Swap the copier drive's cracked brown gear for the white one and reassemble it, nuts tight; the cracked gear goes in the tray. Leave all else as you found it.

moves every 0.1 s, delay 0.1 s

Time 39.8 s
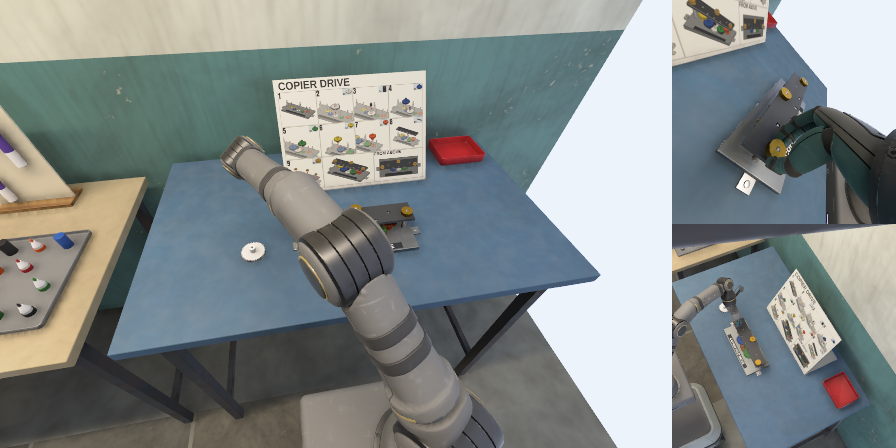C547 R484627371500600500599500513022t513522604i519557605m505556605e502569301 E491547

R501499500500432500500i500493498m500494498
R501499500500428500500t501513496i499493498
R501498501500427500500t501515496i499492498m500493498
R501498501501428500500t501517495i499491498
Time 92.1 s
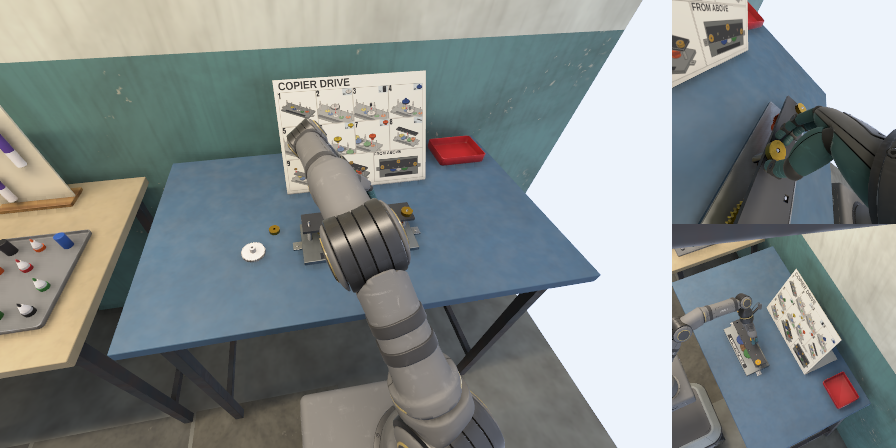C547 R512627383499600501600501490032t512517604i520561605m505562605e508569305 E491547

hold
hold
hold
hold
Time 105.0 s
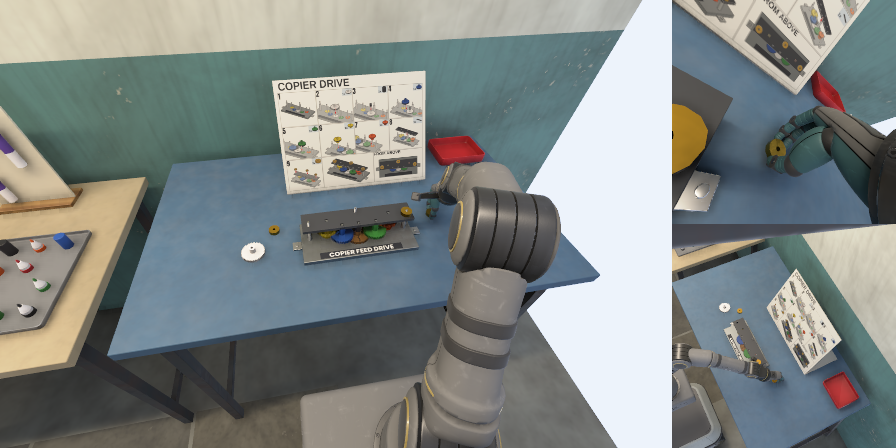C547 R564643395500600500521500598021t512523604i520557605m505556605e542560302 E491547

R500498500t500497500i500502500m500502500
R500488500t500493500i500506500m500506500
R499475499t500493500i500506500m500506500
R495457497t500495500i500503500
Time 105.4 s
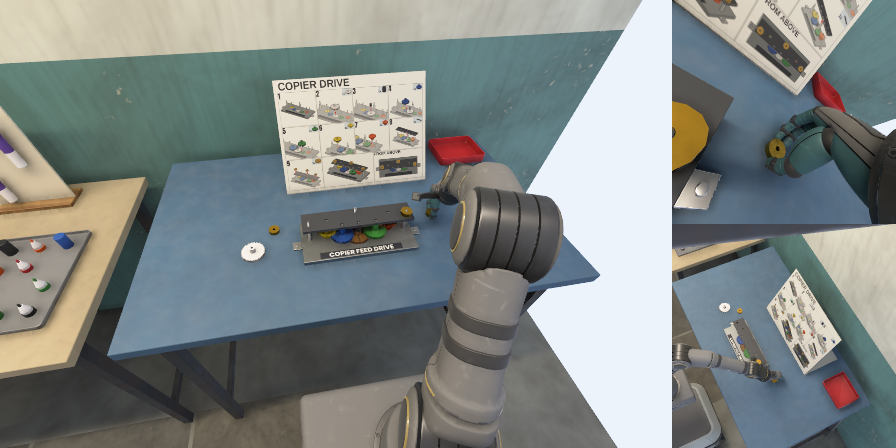C547 R564642395500600500520500598027t512520604i520560606m505559605e542560302 E491547

R489446492t501498500
R477447485
R468456479500501500500m501500500
R466471478499507500500
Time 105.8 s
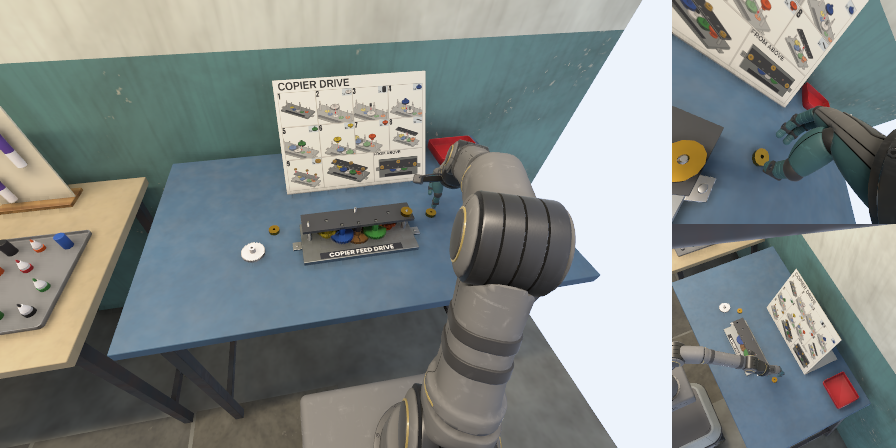C547 R561627393500600500520500598036t513515604i520563606m505563605e539556295 E491547

R472484481499515501500
R479493486499527501500
R485498490499536501500
R488498493500543500500
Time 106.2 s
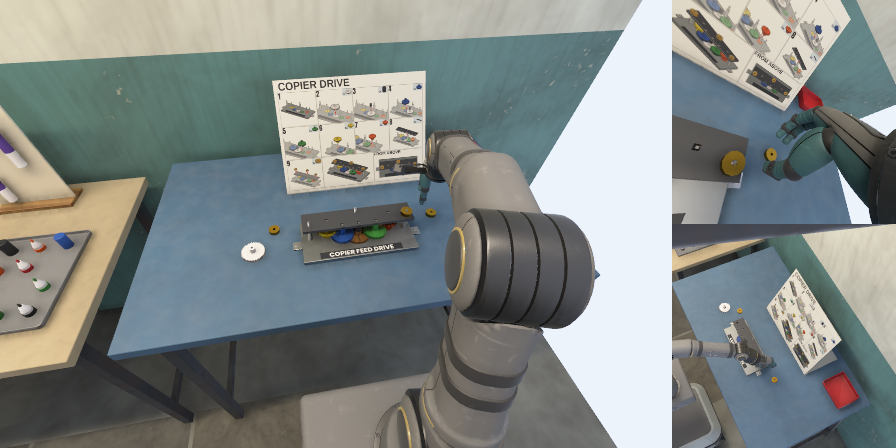C547 R551620386499600500533500594036t513515604i520563606m506563605e534552286 E491547

R490499494500546499500
R491499495501547499500
R492500495500548499500
R492500495500547500500
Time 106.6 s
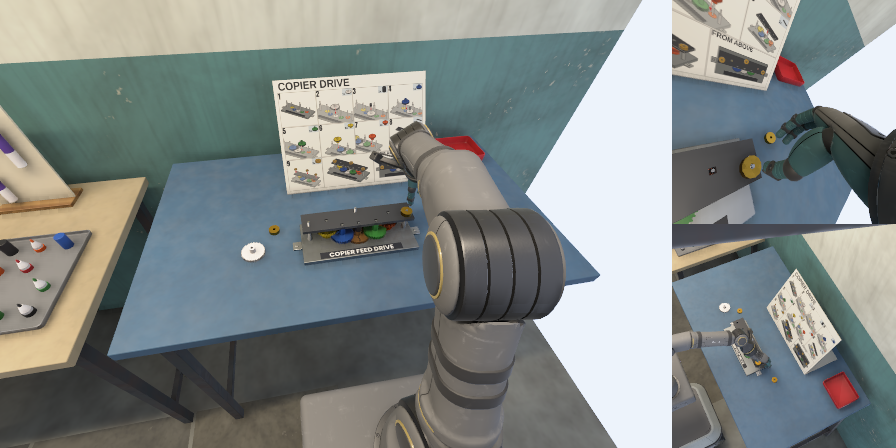C547 R547619384499600500574501567036t513515604i520563606m506563605e529553288 E491547

R492501495500547500500
R492503495500547500500
R492504495500547500500
R493507496499547500500
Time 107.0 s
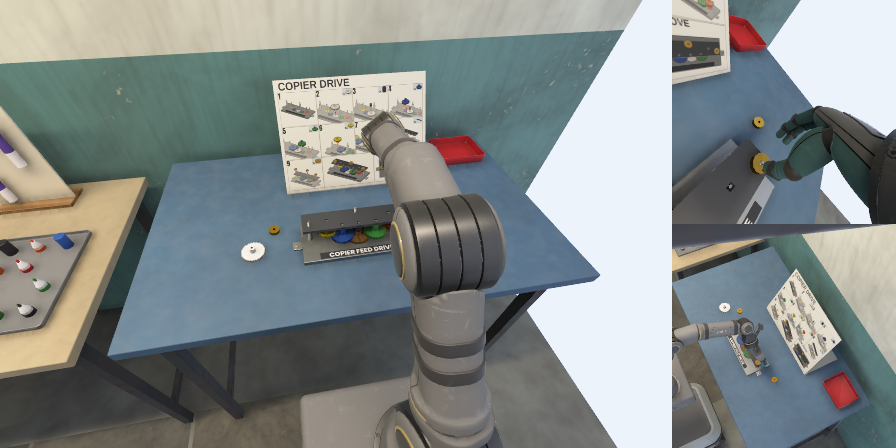C547 R545619382499600500598500520036t513515604i520563606m506563605e524557297 E491547

R495509497499546500500
R497512498499546500500
R499514499499544500500
R500516499500532500500
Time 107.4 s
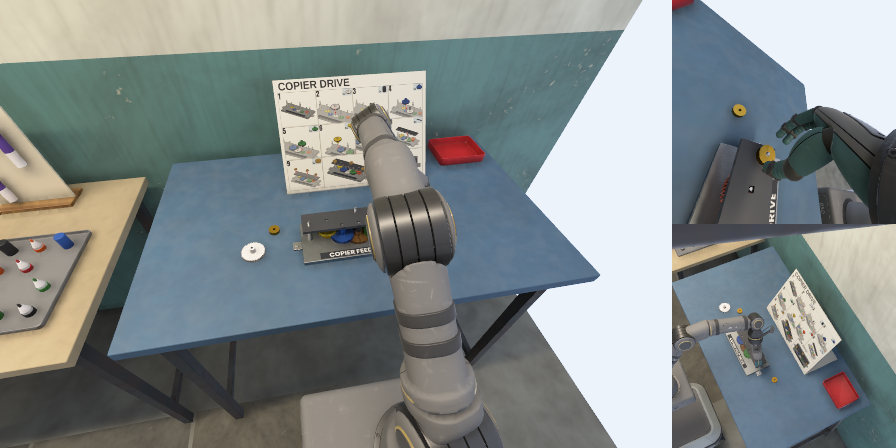C547 R543622381500600500594500467036t513515604i520563606m506563605e520566309 E491547

R500516500
R501512499
hold
hold
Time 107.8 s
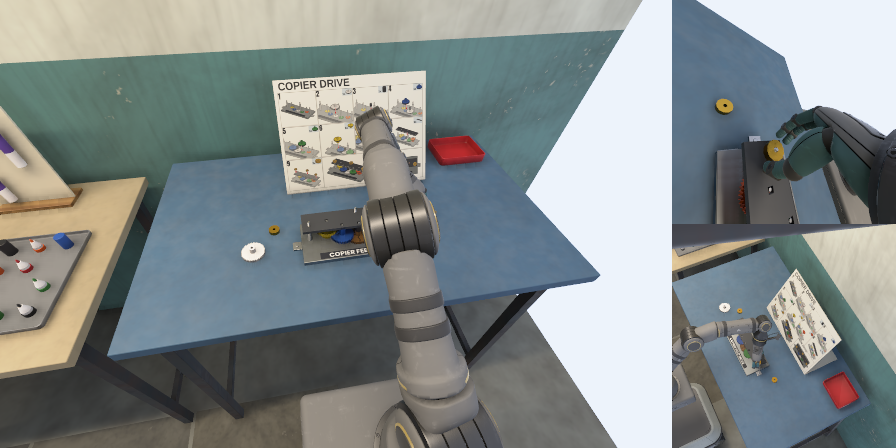C547 R542627380500600500581500442036t513515604i520563606m506563605e520573315 E491547

hold
R500500501500499500500t500503500i500496500m500498500
R500500501500498500500t500508500i500494500m500492500
R500500501500494500500t500510500i500494500m500495500
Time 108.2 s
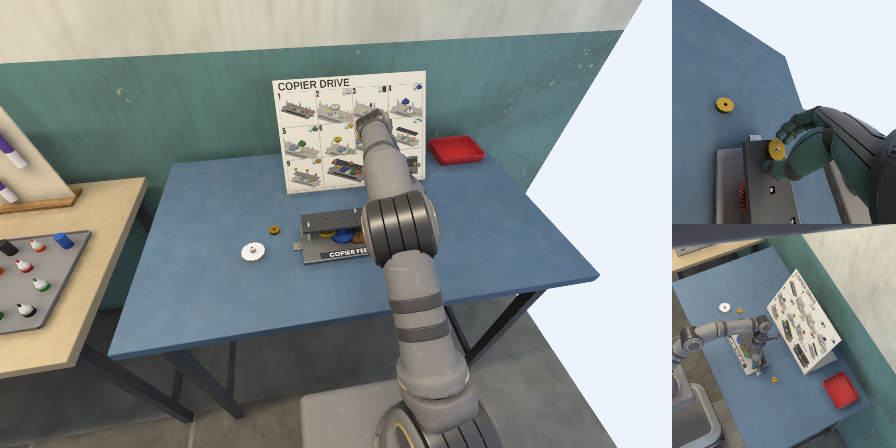C547 R542628380500600500582500442034t513516604i520561606m506563605e520573315 E491547

R501500501499490500500t500505500i500494500m500501500
R500500501500483500500i500498499m500497499
R501500501500474500500t500508498i499496499m500493498
R500500500500458500500t501515495i499493497m500490497
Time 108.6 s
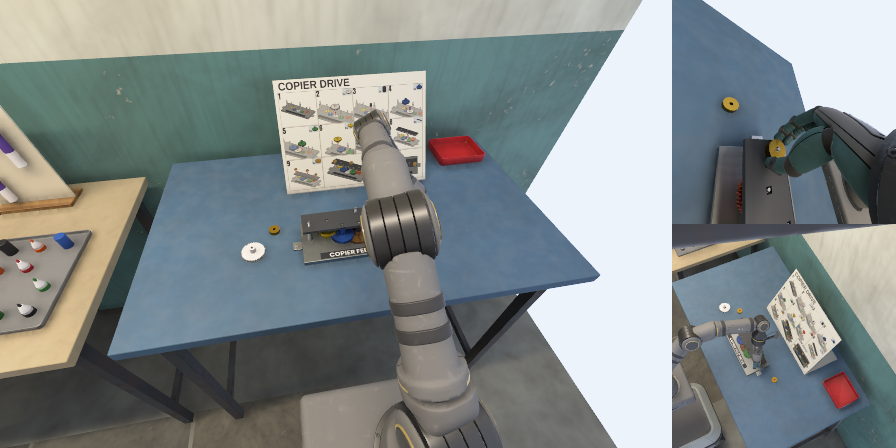C547 R542627381500600500588500453025t513521605i520556605m506561605e519571314 E491547

R500500499500443500500t501512496i499494498m500494498
R500500499500433500500t500508498i499495499m500498500
R501499499500428500500t500509498i499494499m500498500
R501499499500427500500t500511497m500497499
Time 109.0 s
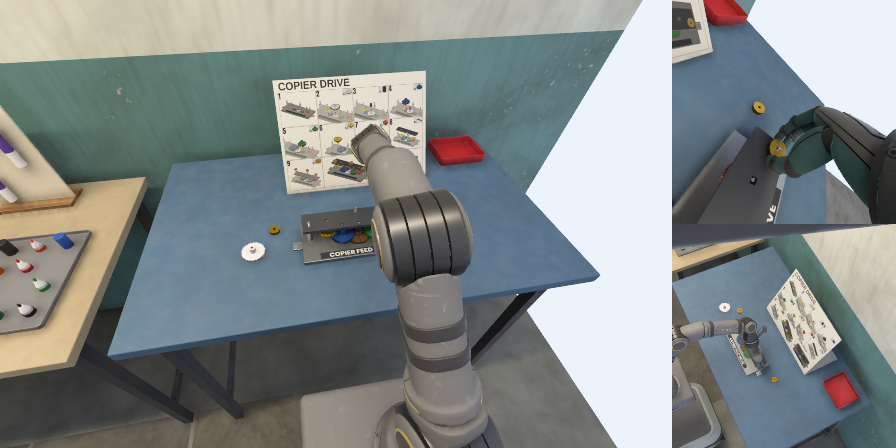C547 R542628381500600500599500514021t514523604i520556605m506556604e521561301 E491547

R502498500501428500500t500513496i499492498m499496498
R501499501501434501500t500514496i499491498m499495498
R501499502501440501500t500515495i499491497
R501498502500446500500t500516495i499488497m500494498
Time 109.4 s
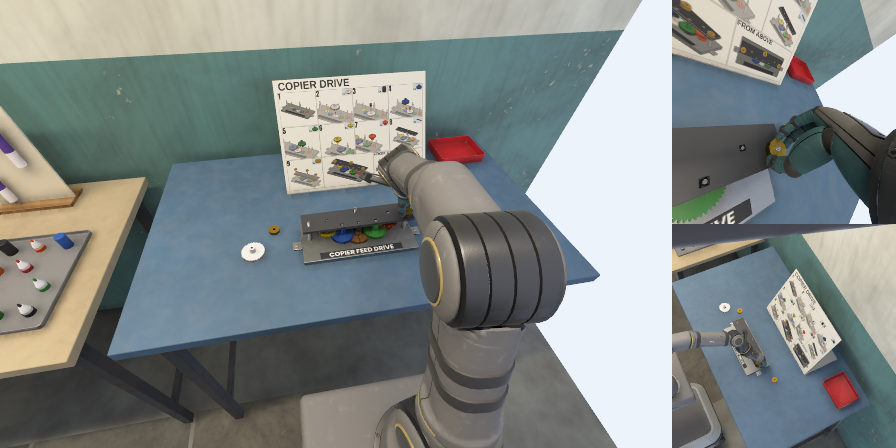C547 R542627381499600499559501581020t514524604i520557605m505556604e529552286 E491547

R501498502501449500500t500514496i499489497m500495499
R501498502501451500500t500511497i499491498m501496499e518501500
R501499502501451500500t501512497
R501499501501446500500t501511497i499492498e526506513
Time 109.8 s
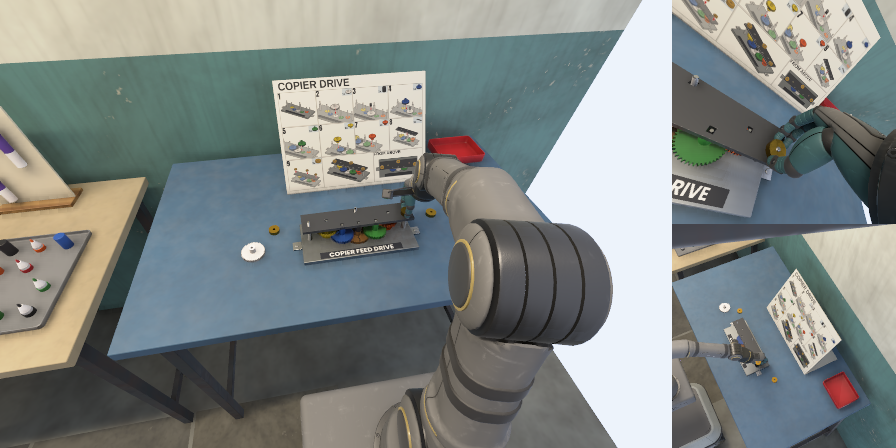C547 R542627381500600499512501599020t512523604i520556605m505555604e534551283 E491547

R500499501501439500500t501514496i499491497m500495498
R500499500501432501500t501516495i498490497m499494498
R500499500501428501500t501517495
R500500499500426501500t501518495i498489497m500493498
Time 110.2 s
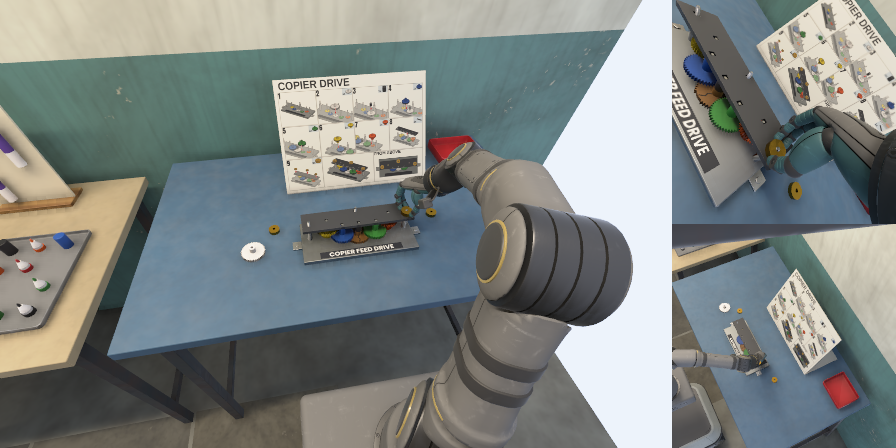C547 R543627381501600500441501581020t513523604i520555605m505555604e543553288 E491547

R500500500500426501500m500494498
R500500499500426500500
R500500499500429500500
R500500499499448500500
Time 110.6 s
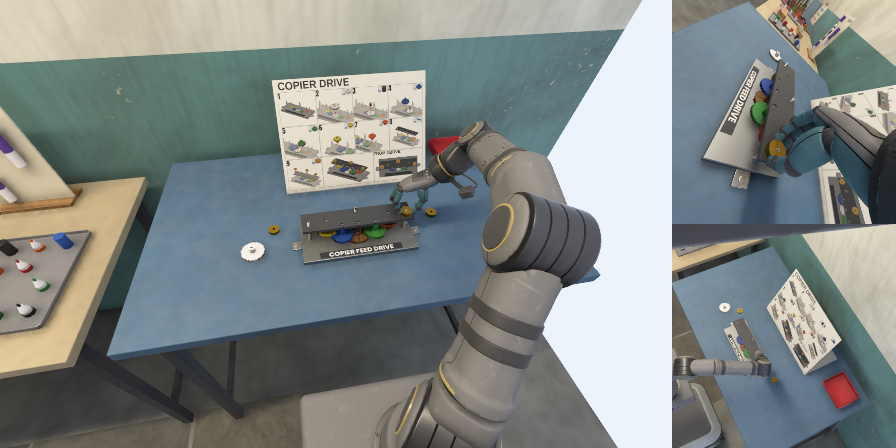C547 R542627381500600501401500511020t512523604i520555605m505555604e553564303 E491547

R500500499499470500500
R500500499t502516495i499490497m500495498
Rt502512497i499492498m500496499
Rt502513497
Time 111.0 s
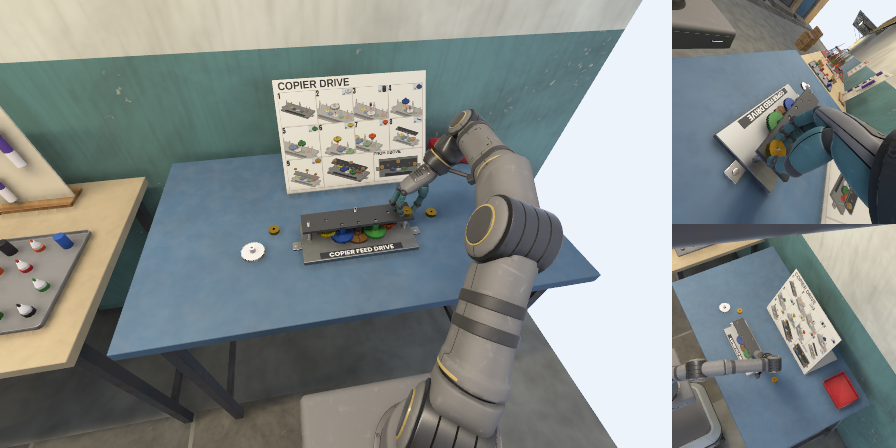C547 R542627381500600500403500474020t512523604i521555605m505555604e555574313 E491547

Rt502515495i498491497m500495498
R500500499500502500500t501509498i499495499m500497499
R500500499500505500500t500501500i500499500m500499500
R500500500500511500500t500499500i501501500m500501500
R500500500499521500500t500499500i500502500m500502500
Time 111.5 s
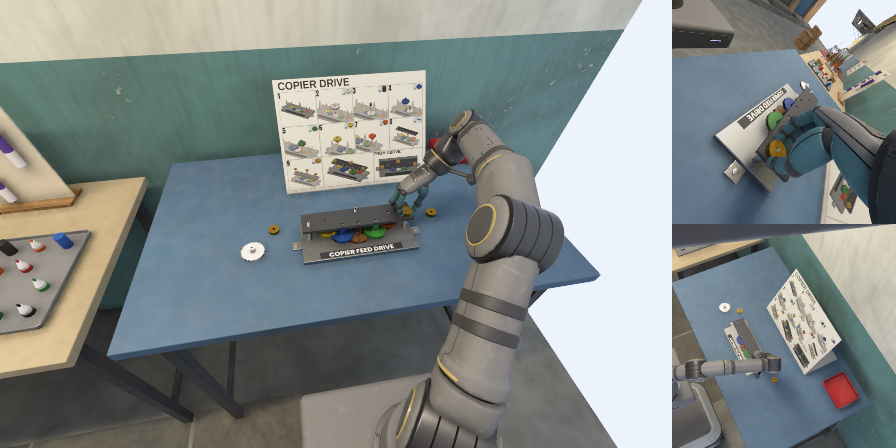C547 R542627381500600500403500477022t512521605i520556606m505555605e555574313 E491547

R501500500499535500500t501499500i500503500m500503500
R501499499500551500500t501498500i500503500m500503500
R501499499500563500500t501496500i500505500m500504500
R500498499500570500500i500503500
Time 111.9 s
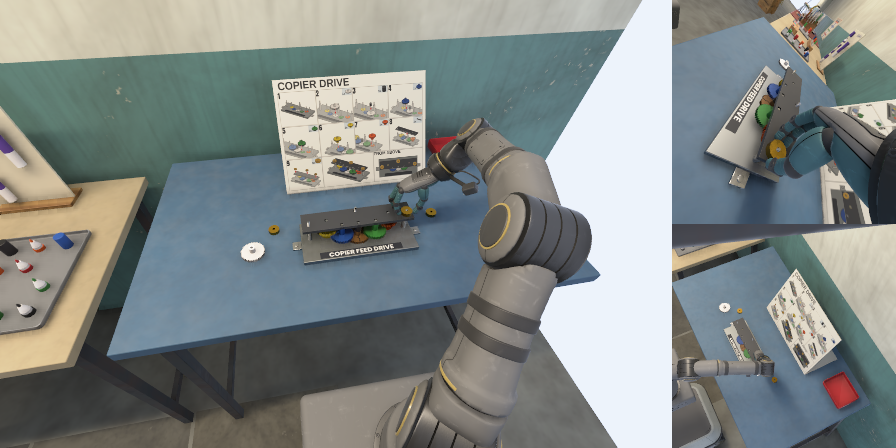C547 R542627381500600500402500518027t512519605i521559606m505559605e554567306 E491547

R499498500500573500500t501498500
R499499501500573500500
R499499502500570499500
R500499502500562500500
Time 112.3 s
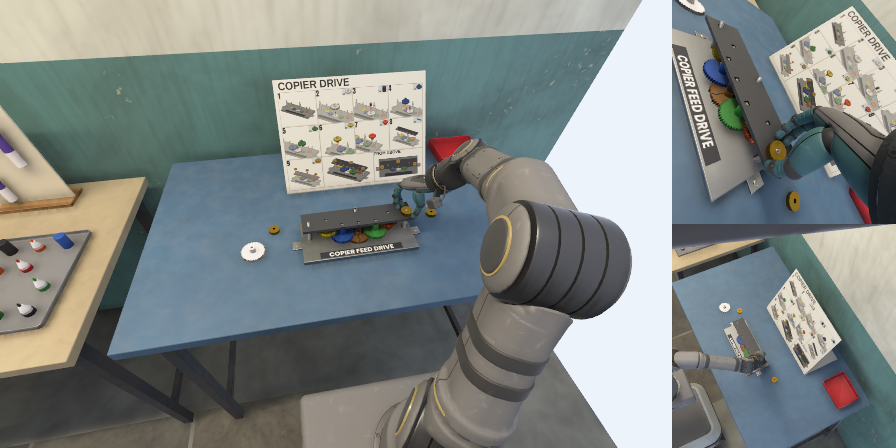C547 R542627381500600499446501584032t513517605i521561606m505561605e545555290 E491547

R500499503500555500500
R500499502501550500500e479496490
R500499502501548500500i499500500
R500499501501547500500
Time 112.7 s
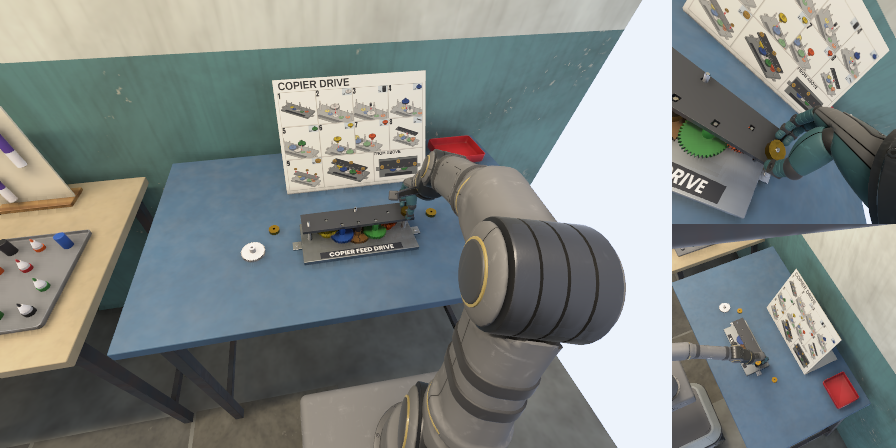C547 R542627381500600499507501600032t513517605i521561606m505561605e537551283 E491547

R501500500500551500500
R501501500500559499500e480505518
R501500500500567499500
R500500501500572498500
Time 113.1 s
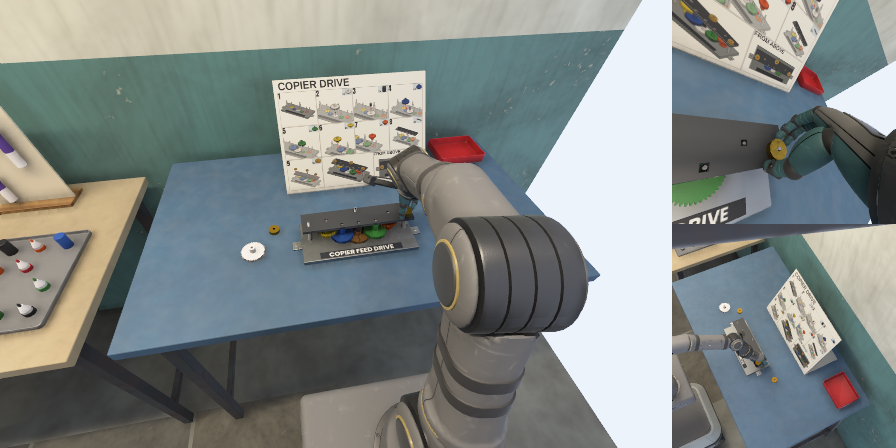C547 R542627381498600499561502579032t513517605i520561606m505561605e531552284 E491547

R500500501500574498500
R500501500500574499500
R500501500500574499500
R501501500500573500500
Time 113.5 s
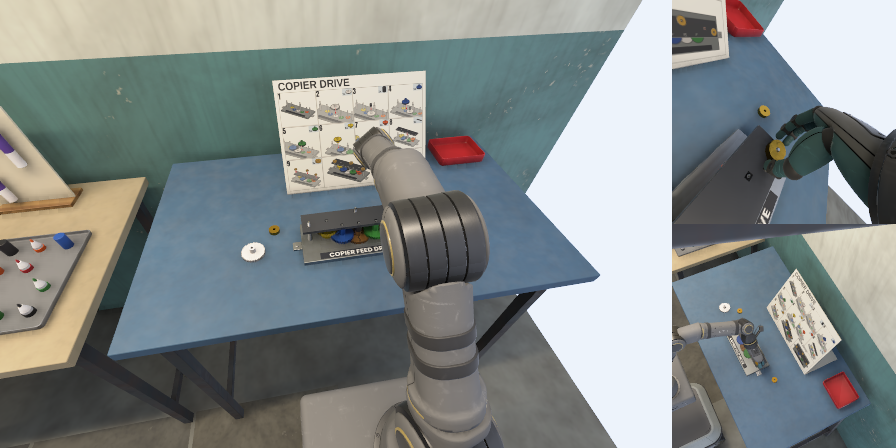C547 R542627381499600500600501508032t513517605i520561606m505561605e523558298 E491547

R501501500499564500500
R500501499499543500500
hold
R500500499
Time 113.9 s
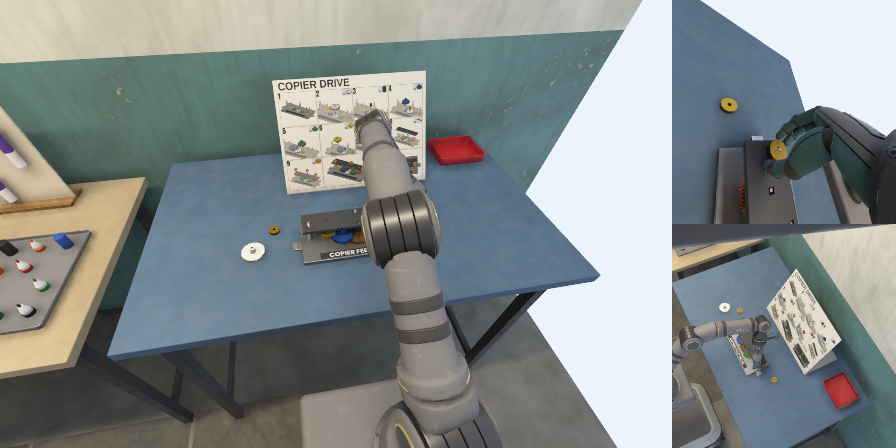C547 R542628381500600500583500444032t513517605i520561606m505561605e520572314 E491547

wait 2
Rt500501500
Rt500503500i500498500m500499501
R501500500500499500500t500506500i500494500m500496501
R501500500500498500500
R501500501500495500500t500505500i500494500m500495500
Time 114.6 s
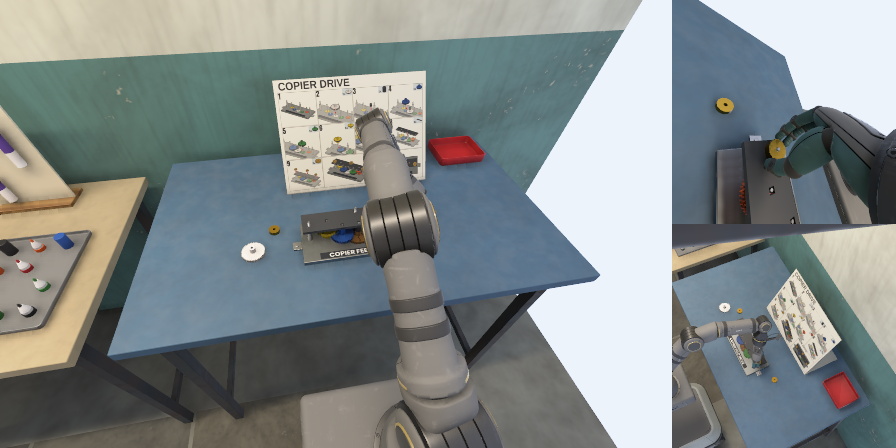C547 R542627381500600500582500442027t513520605i520558606m505559606e520573315 E491547

R500500501500491500500t500502499i500499499m500499499
R500500500500485500500t500509498i500496499m500497499
R500500500500477500500t501516495i499492497m500494497
R500500500500462500500t501519494i499490497m500492497
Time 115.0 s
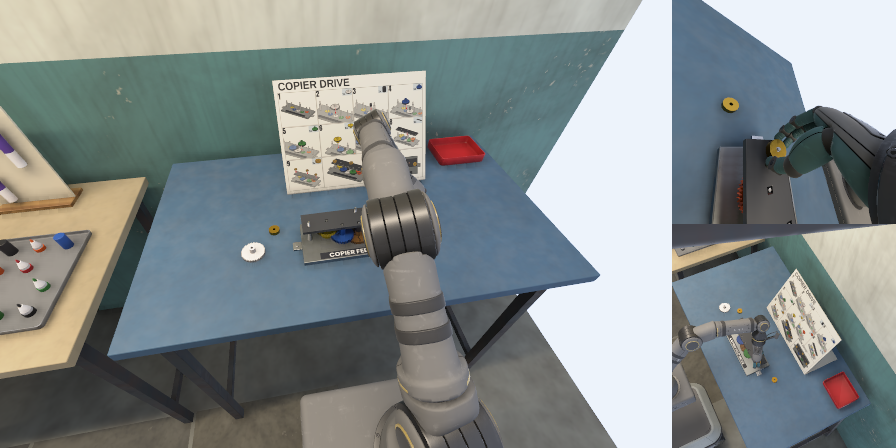C547 R542628381500600500588500452022t513522604i520556605m505556605e519571314 E491547

R500500500500446500500t501517495i499490497
R501499499500434500500t501517495i499489497
R501499499500428500500
R501499500500427500500
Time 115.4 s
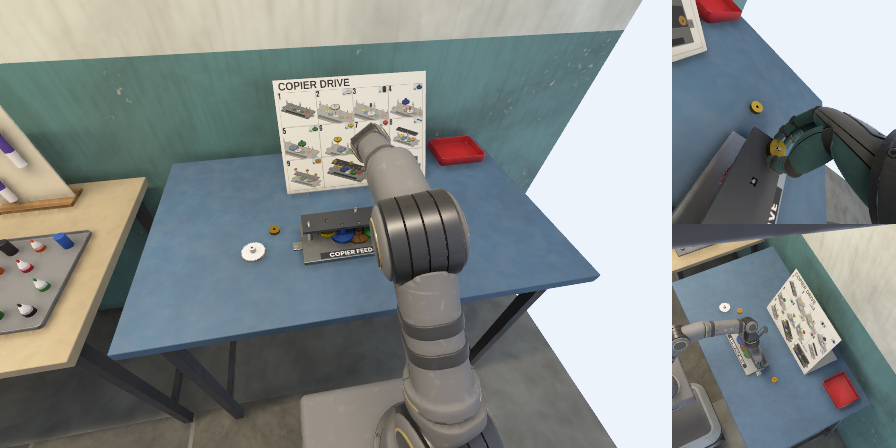C547 R543628381500600500600500510020t513523604i520555605m505555604e521561302 E491547

R501498500500427500500
R501498501500432501500
R501498501500439501500
R501498502501445501500
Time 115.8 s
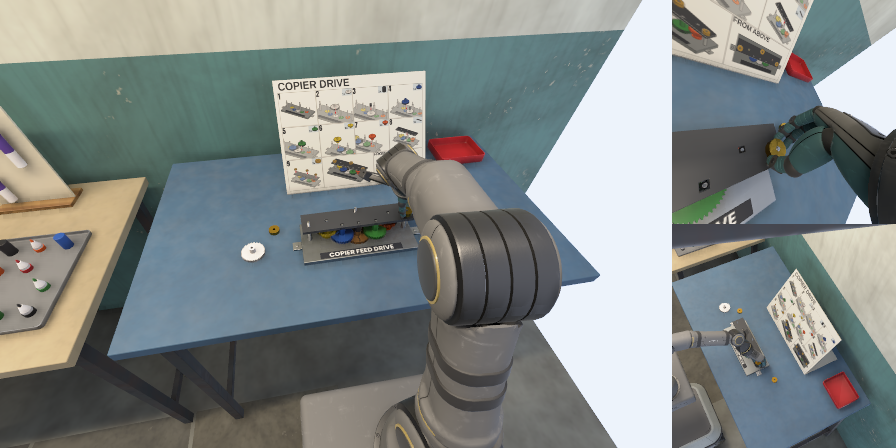C547 R542627381500600499561501579019t513523604i521556605m505555604e529552287 E491547

R501498502501449500500
R501498502501451500500e518500499
R501498502501452500500
R501498502501447500500e525505511
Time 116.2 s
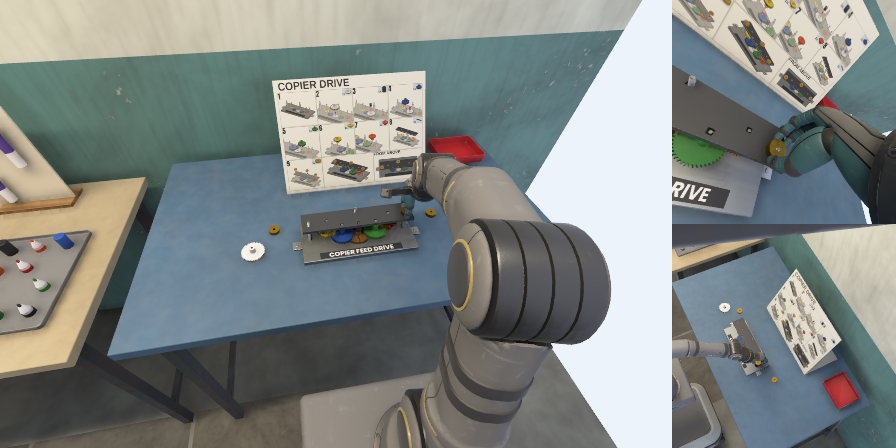C547 R543627381500600499508501600020t513523604i521555605m505555604e534551283 E491547

R500498501501440501500
R500499500501434501500
R500499500501429502500
R500499500501427501500
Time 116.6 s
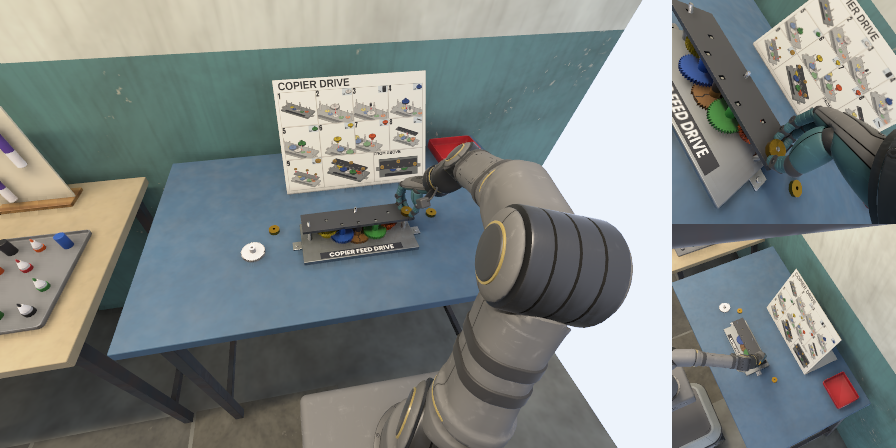C547 R543627381501600499445501583019t513523604i521555605m505555604e542553288 E491547

R501500500501426501500
R500500499500426501500
R500500499500427500500t503517495
R500500499500444500500
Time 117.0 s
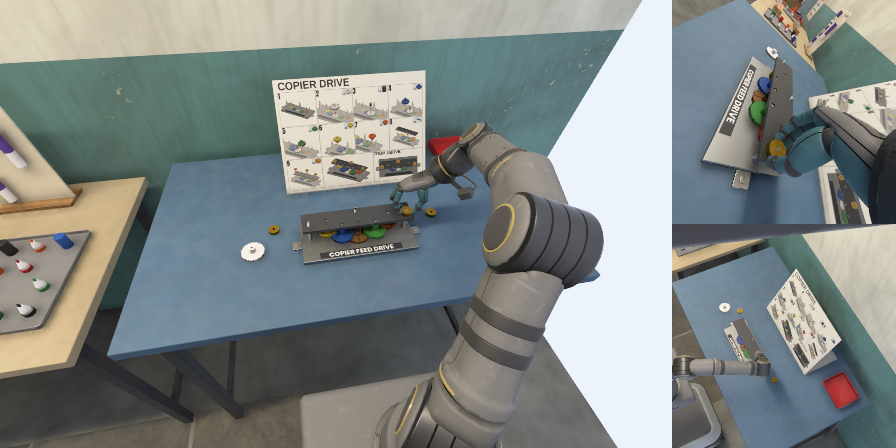C547 R542627381500600500401500514019t513523604i521555605m505555604e553564303 E491547

R500500499500467500500
R500500499499487500500
hold
hold
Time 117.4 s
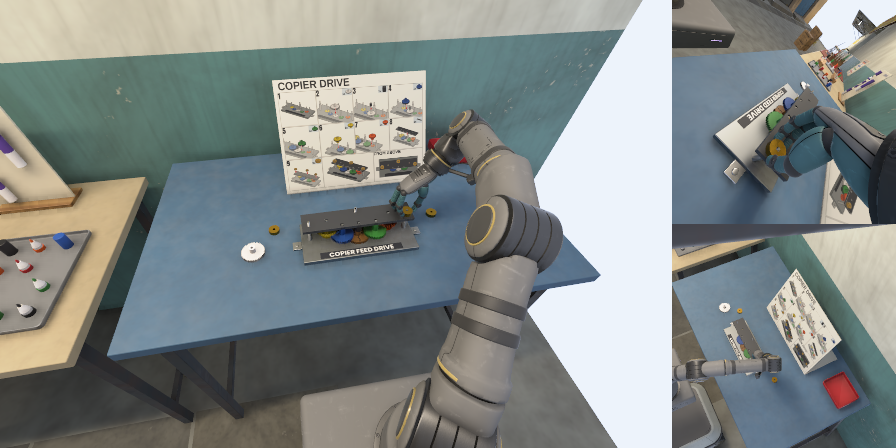C547 R542627381500600500403500475020t513523604i521555605m505555604e555574313 E491547

hold
R500499499500503500500t501512497i498493498m500496499
R501499499500508500500t500503500i500498500m500499500
R501499499500518500500t500499500i500501500m500501500
R501499499500529499500t501499500i500502500m500501500
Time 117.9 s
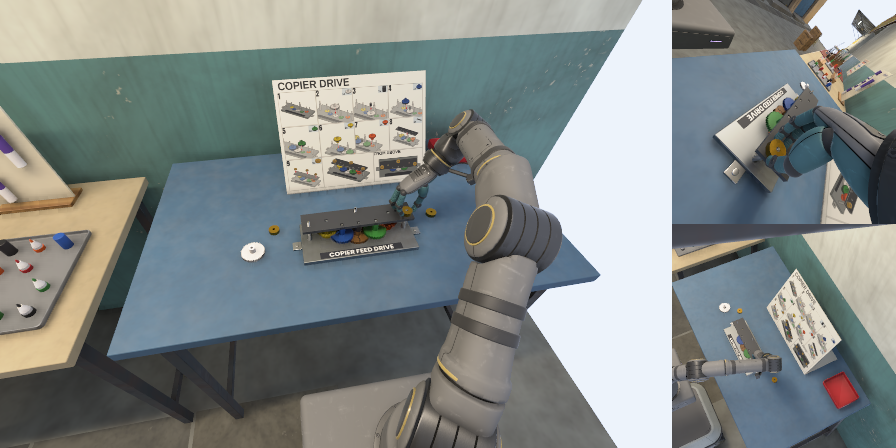C547 R542627381499600500403499477021t513522605i520556605m505555605e555574313 E491547

R501499499500545499500t501498500i500502500m500502500
R501499499500559500500t501498500i500503500m500502500
R500499499500568500500t500496500i500504500m500504500
R499499500500572500500t500497500
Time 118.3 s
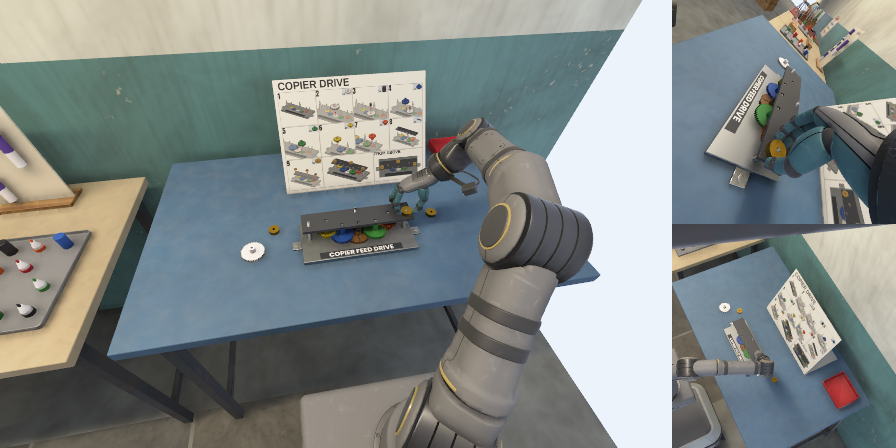C547 R542627381500600500402500519026t513520605i520558606m505558605e554565304 E491547

R499498501500573500500
R499498502500572500500
R500499502500566500500
R501499502501558500500m500501500
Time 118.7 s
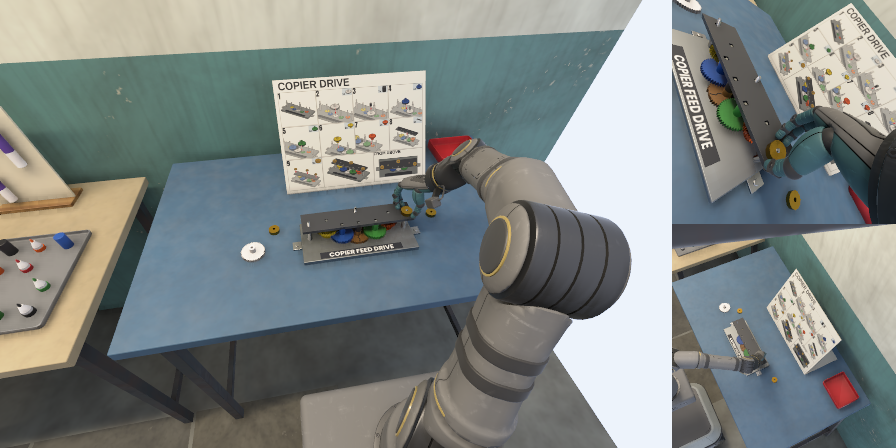C547 R542627381500600499448501585031t513517605i520561606m505561605e543554289 E491547

R500499502501551499500
R500499502501548500500e479497493
R500499501500547500500
R500500501500549500500
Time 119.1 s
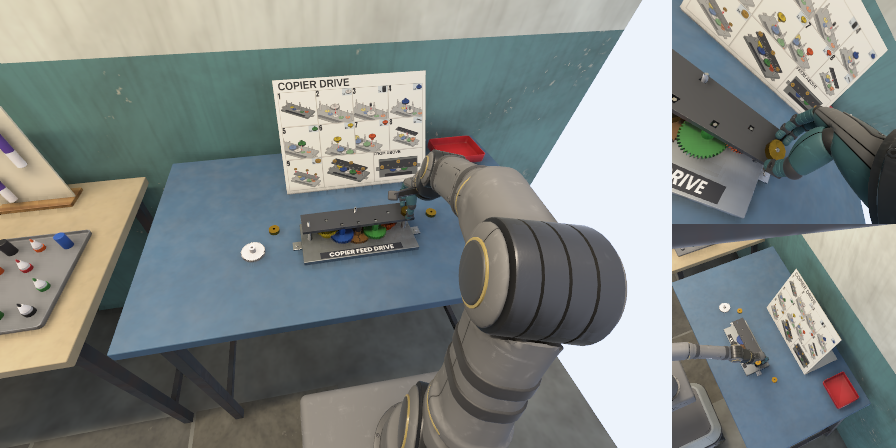C547 R542627381500600499508501600032t513517605i520561606m505562605e536551283 E491547

R501500500500557499500
R501500500501564499500
R501500500501571498500
R500500500500573498500
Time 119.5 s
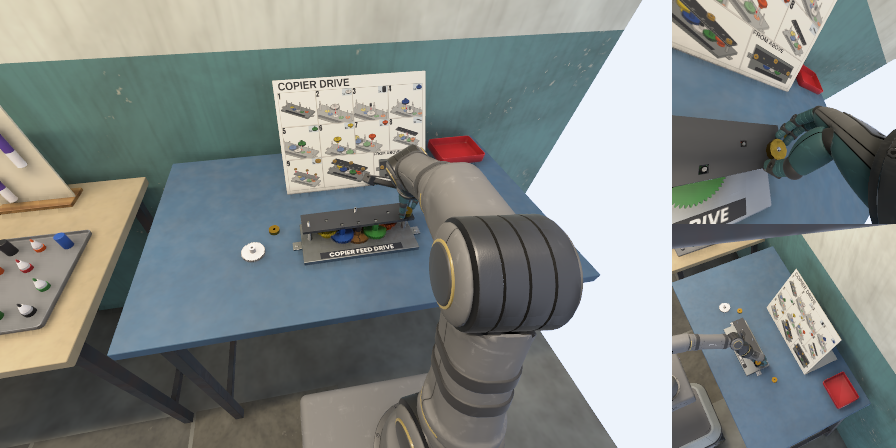C547 R542627381499600499563502578032t513517605i520561606m505562605e530552286 E491547

R500501501500574499500
R500501500499574499500
R501501500499574499500
R501501500499571500500
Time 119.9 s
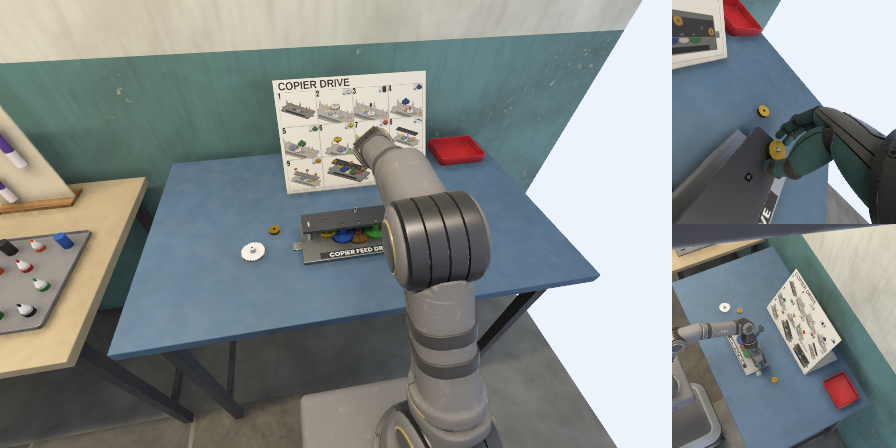C547 R543627381499600500600501506032t513517605i520561606m505562605e522560301 E491547

R500501500499552500500
R500501499500529500500
hold
R501500499500502500500
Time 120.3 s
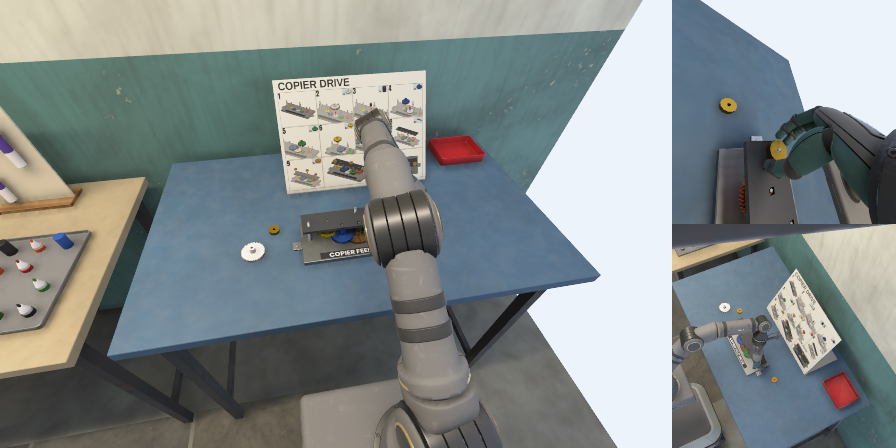C547 R542627381500600500583500444032t513517605i520561606m505562605e520573315 E491547

Rt499500500
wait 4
R501499500
hold
hold
R501499500500499500500t500506500i500494500m500496500
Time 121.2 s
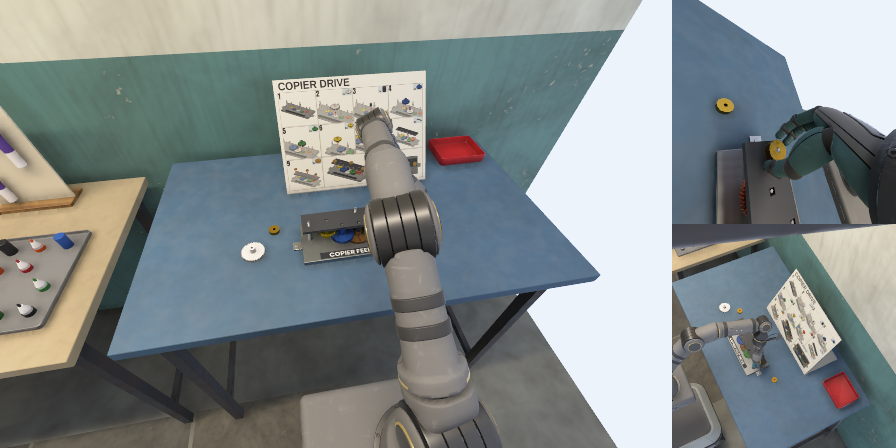C547 R543627381500600500582500442032t512517605i520561606m505562605e520573315 E491547

R500499500500498500500
R500499500500494500500i500494500m500496500
R500500500500490500500t500500499i500496500m500496501
R501500500500483500500t500499500i500499500m500496501
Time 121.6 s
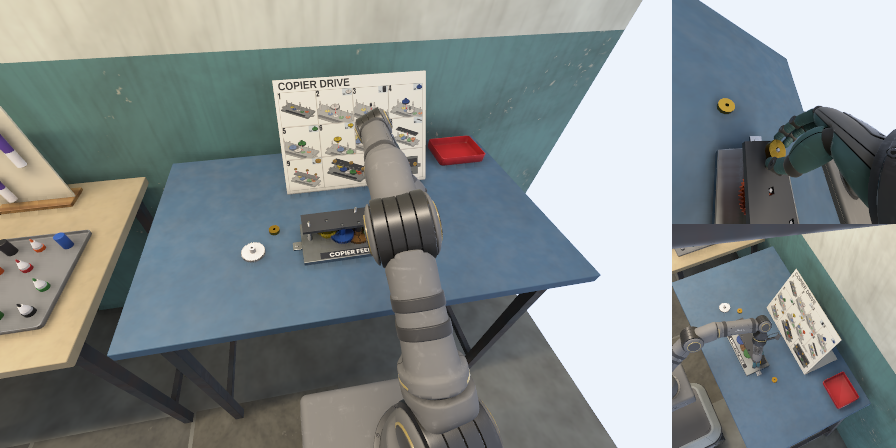C547 R543627381500600500584500445024t513520605i520556606m505558605e520573315 E491547

R500500500500475500500t500505499i499497499m500499499
R500499500500459500500t501513497i499494498m500497498
R499499500500444500500t502519495i498491497m500495497
R500499499500432500500t501517495i499490497
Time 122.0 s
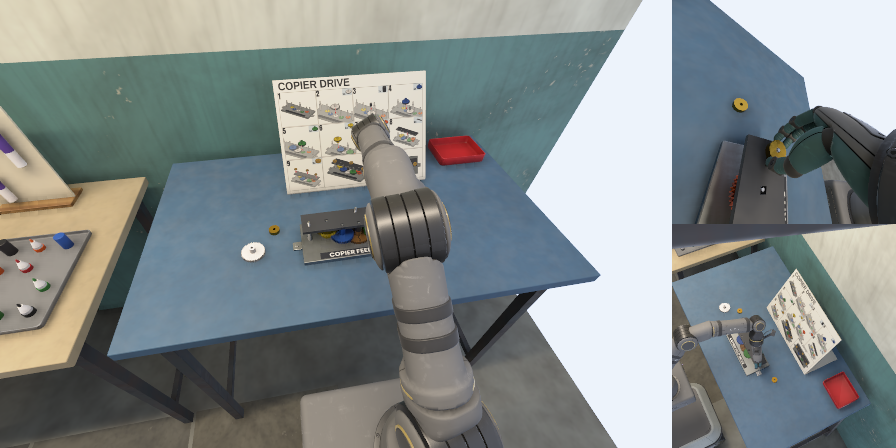C547 R543627381500600500597500475021t513522604i520555605m505555605e520567309 E491547

R500499499500428500500m500494498
R501498499500427501500t501518495i498489497m500493498
R502498500500428501500i498488497
R502498500501433501500
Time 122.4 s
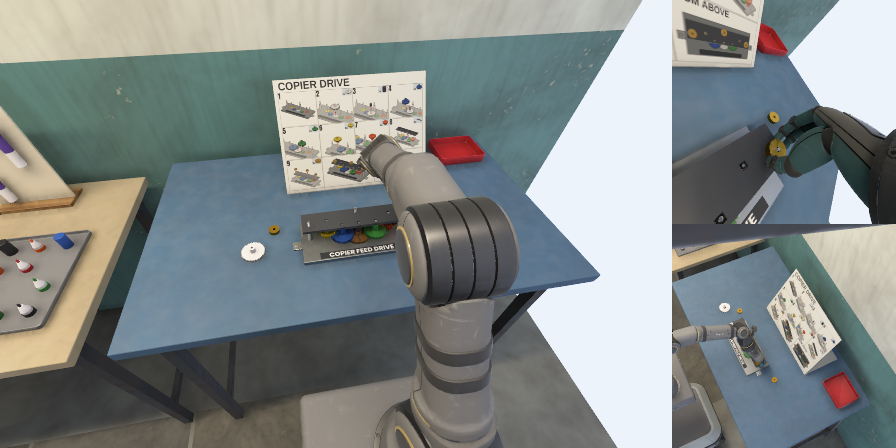C547 R543627381500600499585501553020t513523604i520556606m505555605e525555293 E491547

R502498501501440501500
R502498502501446500500
R501498502501449500500
R501498502501451500500e517501501
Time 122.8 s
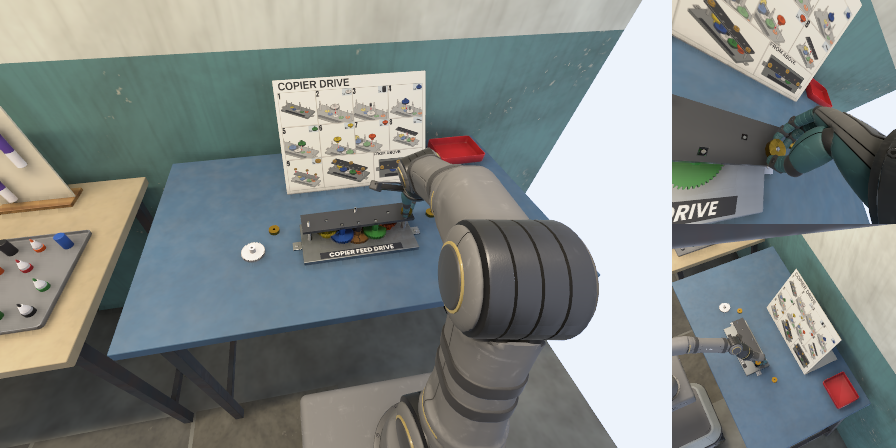C547 R543627381500600499531501595019t513523604i521556606m505555605e532551283 E491547

R501498502500450500500
R501498502500445501500e526506515
R501498501500438502500
R501499500501432503500
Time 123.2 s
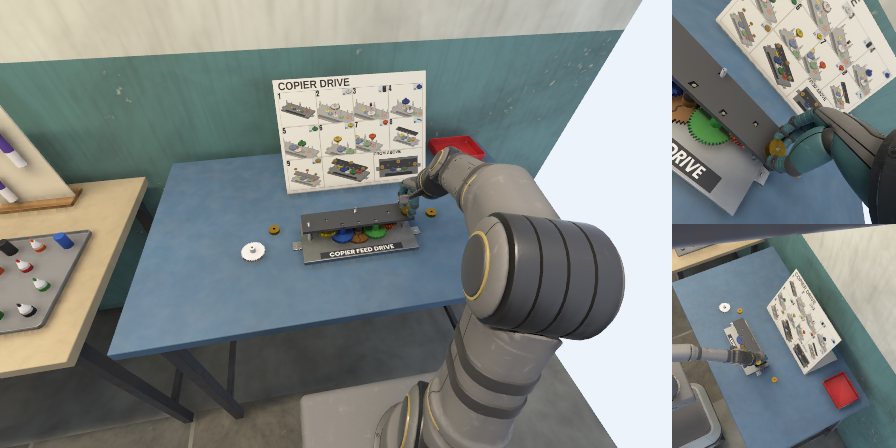C547 R543627381502600498474502596019t513523604i521556606m505555605e538552284 E491547

R501499500501429503500
R501499499501427502500
R501499500500426501500
R501499499500426501500
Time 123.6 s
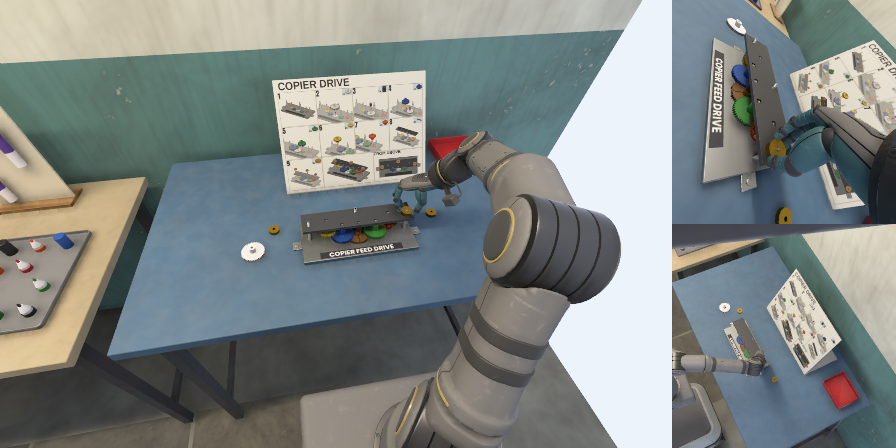C547 R542627381501600500412501548019t512523604i521555606m505555605e549558295 E491547

R501500499500431501500
R501500499500451501500
R501500499499473500500
hold
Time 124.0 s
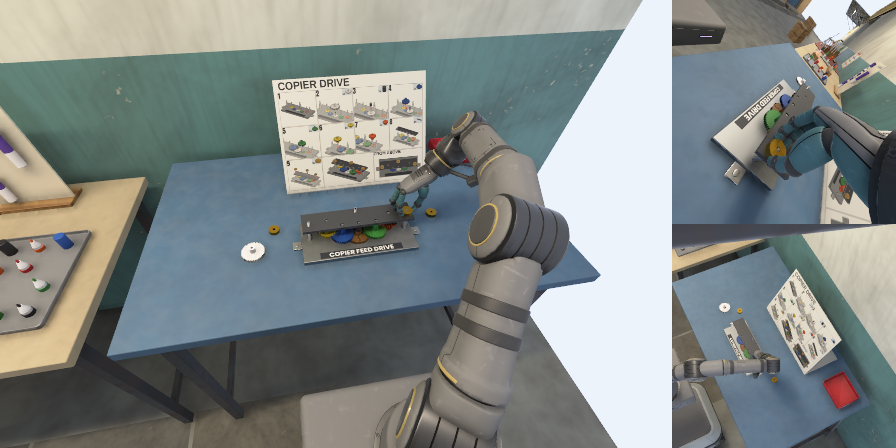C547 R543627381500600500402500478019t512523604i521555606m505555605e555572311 E491547

hold
hold
R501499499500501500500
R501499499500503500500t502509498i499493498m500497499
R501499499500505500500t501500500i500500501m500499500
